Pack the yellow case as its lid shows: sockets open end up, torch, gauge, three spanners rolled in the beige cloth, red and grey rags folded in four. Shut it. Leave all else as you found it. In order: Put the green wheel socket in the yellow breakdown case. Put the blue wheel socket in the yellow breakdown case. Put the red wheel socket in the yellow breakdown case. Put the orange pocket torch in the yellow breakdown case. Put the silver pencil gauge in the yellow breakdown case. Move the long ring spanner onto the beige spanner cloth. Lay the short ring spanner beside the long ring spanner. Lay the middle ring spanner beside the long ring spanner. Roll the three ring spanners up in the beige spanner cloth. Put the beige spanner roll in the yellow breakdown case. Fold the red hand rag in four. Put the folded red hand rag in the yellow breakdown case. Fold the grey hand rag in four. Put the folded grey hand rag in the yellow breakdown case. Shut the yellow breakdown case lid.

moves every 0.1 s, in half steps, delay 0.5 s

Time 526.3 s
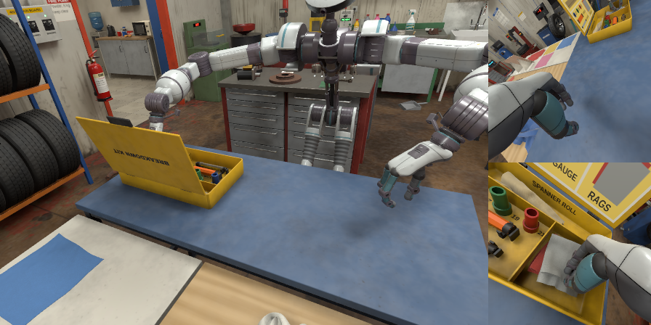C531 R396658538512597522454525415004t521547653i530571655m506570655e436582656 L597630407500600499598500518040t521472653i530412655m506412655e704563486

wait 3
R501504504m500501500
R502504506i500501500
R502502509
R502502509m500501501
R504502509m500501501
R503502508i500500501
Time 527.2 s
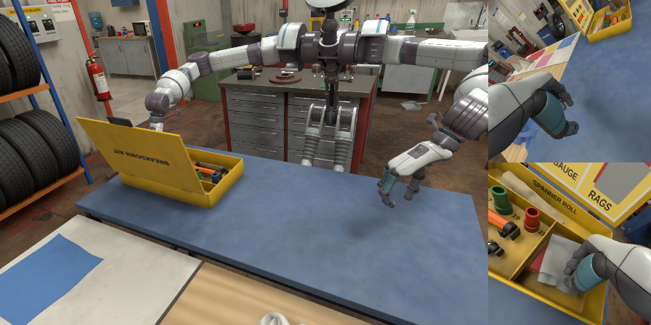C531 R396659538512597522454525415002t521547653i530569654m505569654e436582656 L597630407500600499598500518040t521472653i530412655m506412655e704563486

R502502506
hold
hold
hold
R500500503i500500499
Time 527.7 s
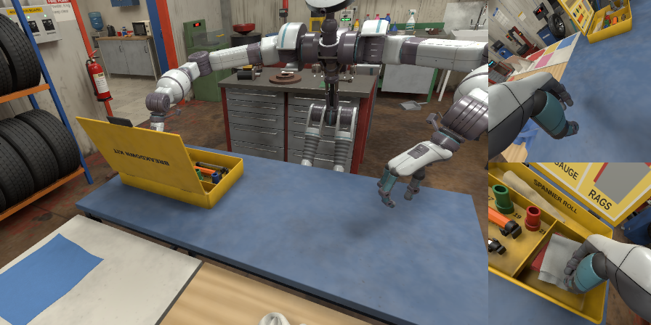C531 R397659540512597522454525415002t521547653i530570654m506570654e436582657 L597630407500600499598500518040t521472653i530412655m506412655e704563486

R500496503
R498490501
R499482498
R498474497
R495470494
R493466488e497488490
